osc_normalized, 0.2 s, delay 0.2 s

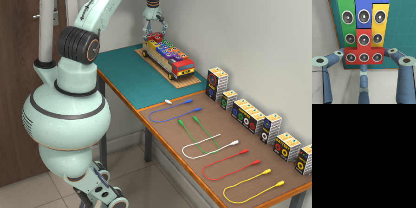R 504 372 106, 0 0 -100, -86 51 0, 60, tips 0 -54 146, 48 27 146, -4 1 144. Base. Camera -560 -1417 1104, 44 70 -56, 86 -50 4

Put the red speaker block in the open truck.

[0.000, 0.001, -0.027, 0.000, 0.000, 0.000, 0.37, 0.000, 0.000, 0.000, 0.000, 0.000, 0.000, 0.000, 0.000, 0.000, 0.000, 0.000, 0.000]
